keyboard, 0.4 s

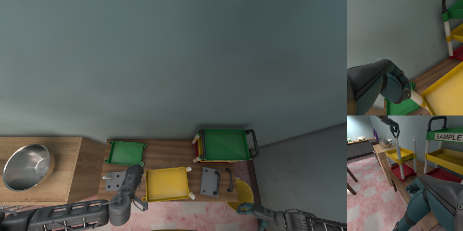R 381 864 -238, -36 78 -50, -71 11 69, 96, tips 15 -12 123, 21 106 124, 4 106 125, -13 107 122. L -166 768 -16, 2 100 2, 0 2 -100, 3, tips 15 -36 124, 23 -54 125, 6 -53 124, -11 -43 56. Base. Head 0 69. Camera 1079, 0 93 36, 100 0 0

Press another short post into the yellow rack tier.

L> d1 f1 w1 x3 thumb -1 5 2 index 1 -3 1 middle -1 -1 0
